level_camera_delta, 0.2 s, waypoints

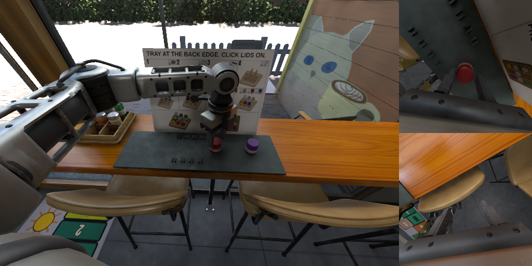R 510 228 159, 0 100 0, 96 0 -30, 70. L 57 351 344, 0 100 0, 73 0 68, 47. Base. Head 17 43. Camera 412, 0 68 73, 100 0 0

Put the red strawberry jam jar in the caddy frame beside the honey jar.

L500501500500500500481 B500500500 E499500
